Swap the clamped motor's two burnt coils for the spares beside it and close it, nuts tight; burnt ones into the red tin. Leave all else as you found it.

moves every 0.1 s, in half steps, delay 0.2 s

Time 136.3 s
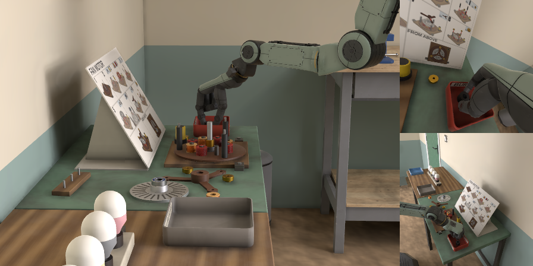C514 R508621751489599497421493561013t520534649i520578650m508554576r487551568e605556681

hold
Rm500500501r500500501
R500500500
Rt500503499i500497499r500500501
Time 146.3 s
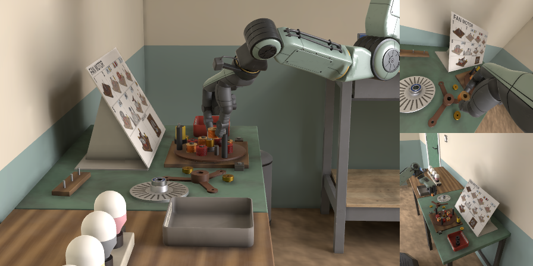C514 R510596635489599502458494590011t519536648i520579649m508554575r486551568e607558649

R505500626502546500500
R506500611502542500500
R506500591502534500500
R504510565504524499500
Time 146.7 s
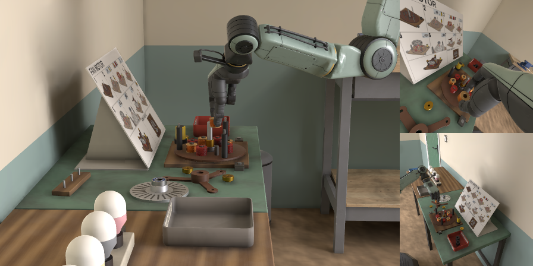C514 R511596663491599505491494599011t519536648i520579649m508554575r486551568e605558654

R501528541504516499500
R500544520
R499558506
R500556502
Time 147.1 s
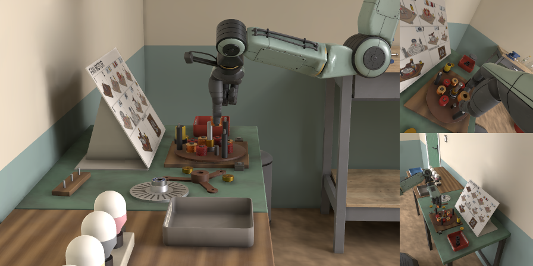C514 R512600675492599507507493600011t519536648i520579649m508554575r486551568e602557656

R502538500
R502522500
hold
hold
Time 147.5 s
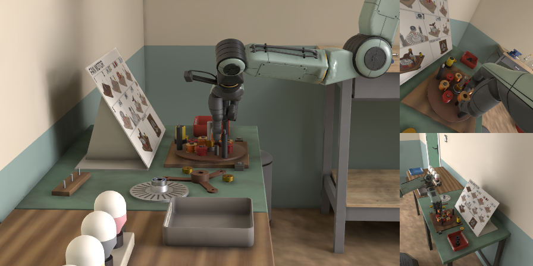C514 R512611676492599508507493599011t519536648i520579649m508554575r486551568e603557657

hold
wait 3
R498502498
R497504495
R499506496
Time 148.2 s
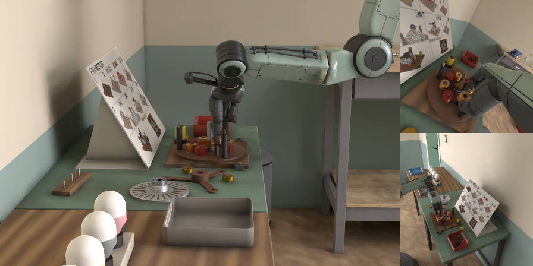C514 R512611676492599508507493599011t519536648i520579649m508554575r486551568e603558657

R500508498
R500510500
R500510500
hold
